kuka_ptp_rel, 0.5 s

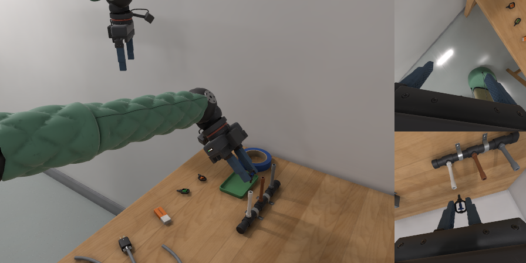R joints 94 -11 -111 48 -117 78 -77, 1033 207 158, 59 -36 -72, 58 81 6, 23. L joints -20 115 18 105 112 -81 22, 670 585 330, 0 0 -100, 0 -100 0, 110. Torso joints 669. Camera 928 -443 642, -3 87 -49, 100 2 -2

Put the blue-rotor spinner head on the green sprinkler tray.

R: PTP_REL {A1 -1.63, A2 -0.62, A3 4.43, A4 -1.41, A5 0.83, A6 -2.79, A7 15.60}
R: GRIP(0.4)
